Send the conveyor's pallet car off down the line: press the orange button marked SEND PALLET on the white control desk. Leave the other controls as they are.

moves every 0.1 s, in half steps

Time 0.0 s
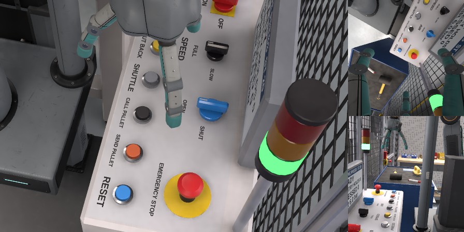C559 R503630347500600500599500483142t500418647i571541647m429541647e433585380

R498498499
Rt500508503i497498502m503498502
Rt500537510i482492507m517490507
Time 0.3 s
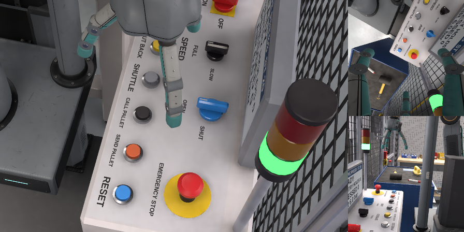C559 R503629347500600500599500483142t500418647i571541647m429541647e433585379

Rt500569507i462482510m536479510
Rt500591489i451476507m547472507
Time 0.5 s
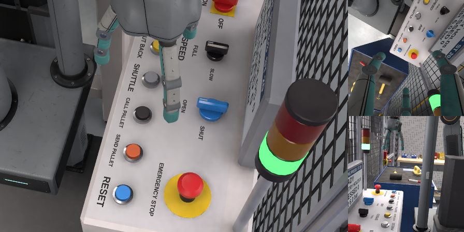C559 R503629347500600500599500483103t500453657i556534653m443532653e434585379

Rt500579476i456478502m542475502
Rt500546478i473486499m526484499
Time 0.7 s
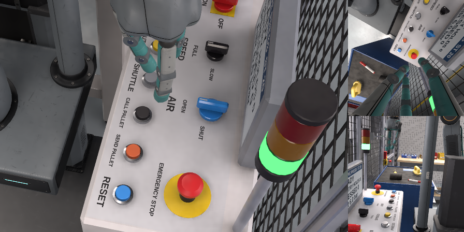C559 R503629347500600500599500483034t500512645i526519657m472515657e434585379

Ri494497500m506497500
Rt500505496i498499499m502499499
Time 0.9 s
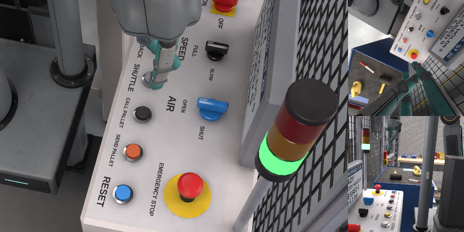C559 R503629347500600500599500483031t500529634i516514656m482510656e434585379

Rt500495503i496496492m505498491
Rt500484509i495493475m507496474
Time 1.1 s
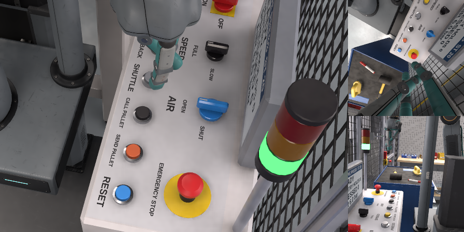C559 R503629347500600500599500483032t500530633i516514656m482510656e434585379

Rt500476512i501496458m501500458
Rt500479509i506500464m495503463
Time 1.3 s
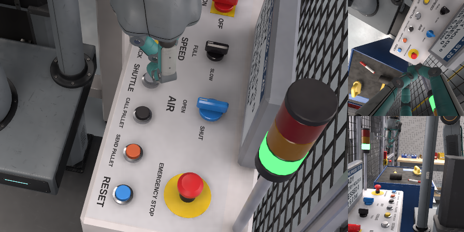C559 R503629347500600500599500483014t500521638i511506635m489504633e434585379

Rt500483508i505504475m495505476
Rt500491504i502503492m498503492
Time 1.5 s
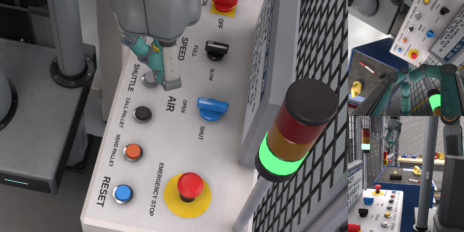C559 R503629347500600500599500483010t500506645i515508613m485508612e433585379

Rt500494502i502502497m498502496
Ri501501497m499501498
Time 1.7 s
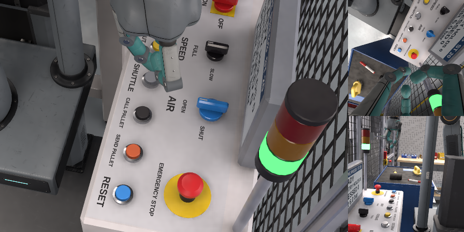C559 R503629347500600500599500483011t500503646i516509611m484509610e433585379

R496514502
R492536504
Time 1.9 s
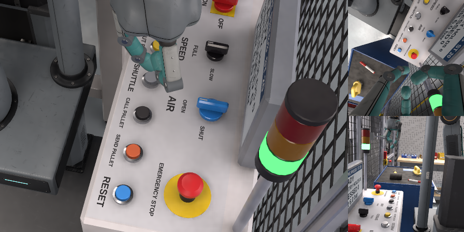C559 R503630347500600500599500483010t500500647i516510609m484510608e433585379

R490568508
R488594511
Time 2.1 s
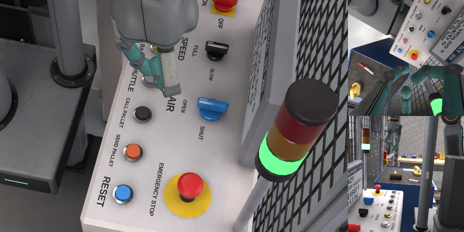C559 R503633347500600500599500483010t500500647i516510608m483510608e432584380

R487612513
R486620515
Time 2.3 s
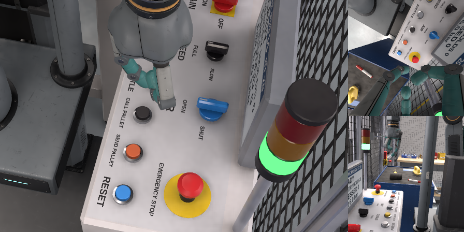C559 R502643349500600500599500483010t500500647i516510608m483510608e430584381

R486622515
R488624514
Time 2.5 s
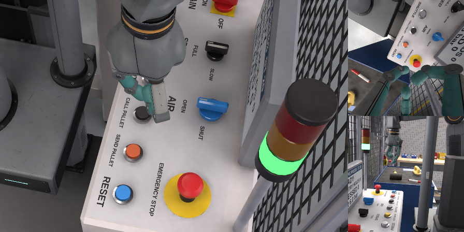C559 R501653350499600500599501483010t500500647i516510608m483510608e429584382

R487622513
R488624511
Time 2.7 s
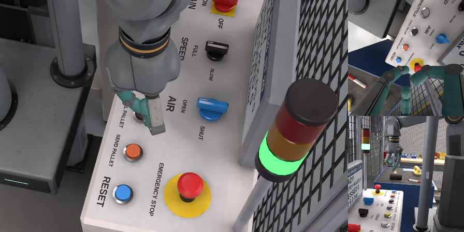C559 R500664351499600500599501483010t500500647i516510608m483510608e430584382

R488622511
R489624510
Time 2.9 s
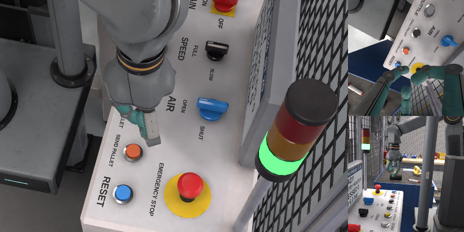C559 R499674352499600500599501483010t500500647i516510608m483510608e431584381

R492618509
R491610506
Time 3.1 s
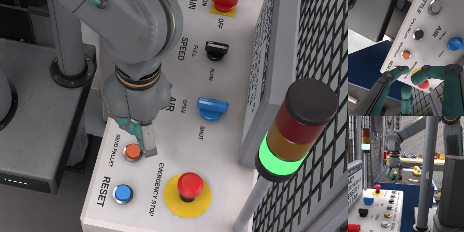C559 R499684352499600500599501483010t500500647i516510608m483510608e435585380

R495592504
R494572501
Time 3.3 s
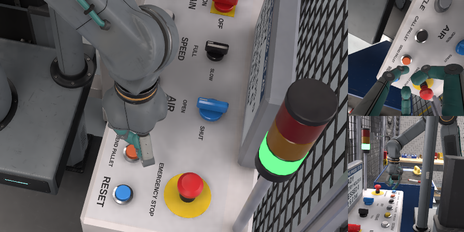C559 R498692353499600500598501483010t500500647i516510608m483510608e438586378

R497554501
R497540501
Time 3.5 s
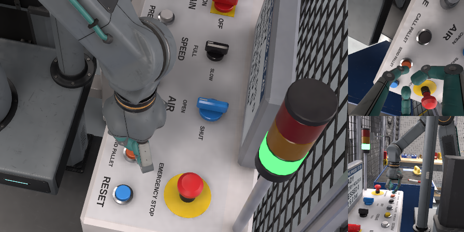C559 R498698353500600500598500483010t500500647i516510608m483510608e441586377

R498528499
hold
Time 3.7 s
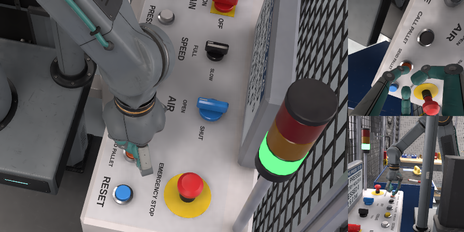C559 R498700353500600500599500483011t500502646i516510608m483510608e443587376

R498510499
Rt500497502
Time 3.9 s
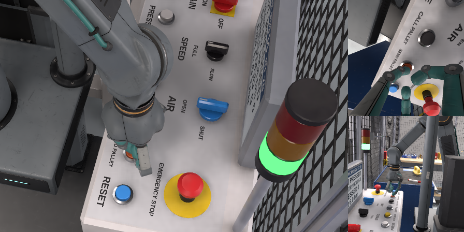C559 R498700353500600500599500483011t500503645i516510608m483510608e443587376

hold
Rt500496503
R501502498t500495503
R501480498t500495504
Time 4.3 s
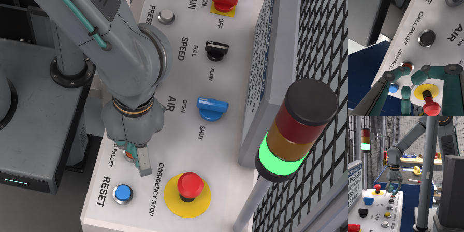C559 R498700353500600500598500483011t500503645i516510608m483510608e442587376

R501452498t500494504
R498414499
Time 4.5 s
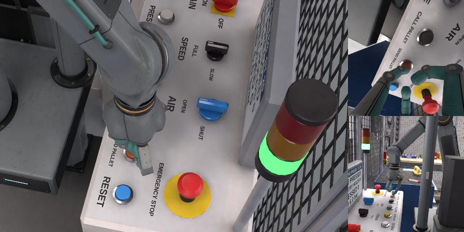C559 R498699353500600500598500483010t500501646i516510608m483510608e441586377

R497388501t500498501
R497374501t500502499
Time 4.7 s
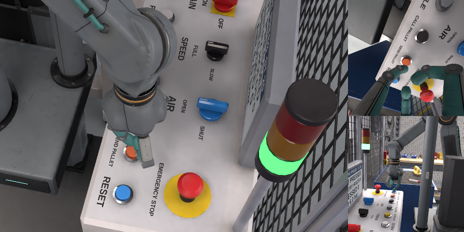C559 R498690353500600500599500483012t500497648i516510608m483510608e436585379

R497378501t500503498
R498398499
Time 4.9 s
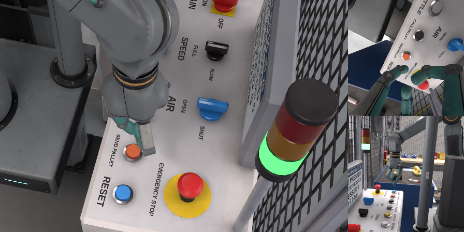C559 R498680353500600500599500483010t500499648i516510608m483510608e432584381

R498426499
R498458499
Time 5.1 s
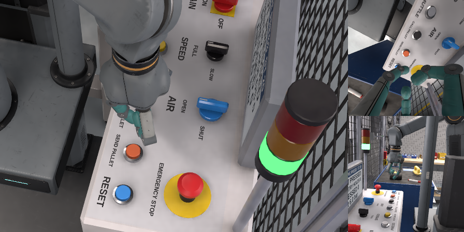C559 R498672353500600500599500483010t500500647i516510608m483510608e429584382

R498480499
hold
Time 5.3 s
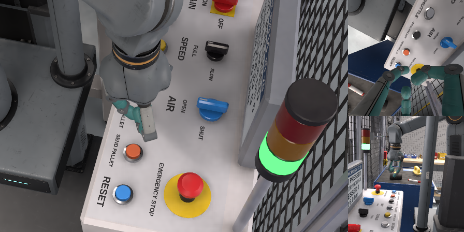C559 R498670353500600500599500483010t500500647i516510608m483510608e429584382

hold
hold
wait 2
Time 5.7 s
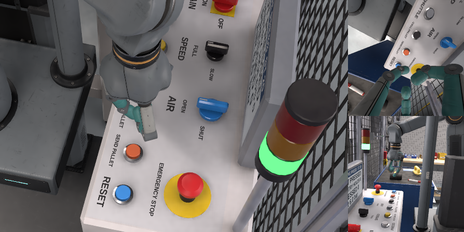C559 R498670353500600500599500483010t500500647i516510608m483510608e429584382

hold
R496498499
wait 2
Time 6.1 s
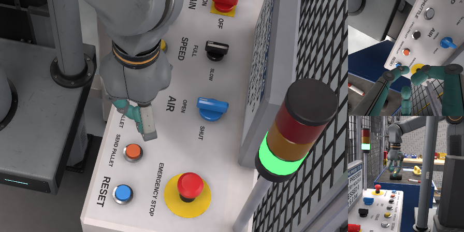C559 R498670353500600500599500483010t500500647i516510608m483510608e429584382

R498498499
hold
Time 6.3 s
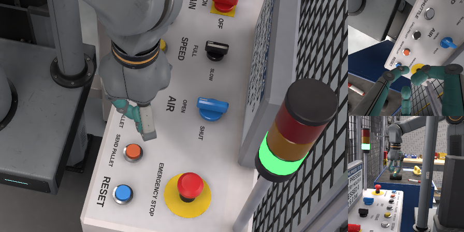C559 R498670353500600500599500483010t500500647i516510608m483510608e429584382

hold
hold
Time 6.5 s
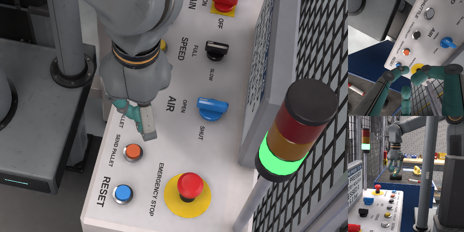C559 R498670353500600500599500483010t500500647i516510608m483510608e429584382

hold
hold
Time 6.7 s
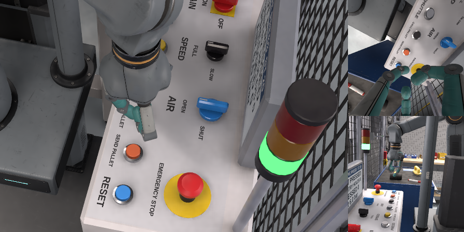C559 R498670353500600500599500483010t500500647i516510608m483510608e429584382

hold
hold
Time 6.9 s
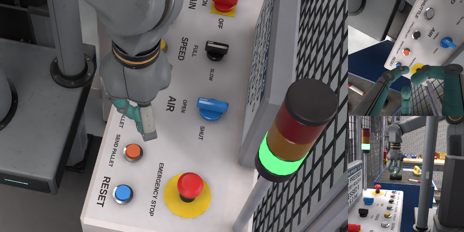C559 R498670353500600500599500483010t500500647i516510608m483510608e429584382

done
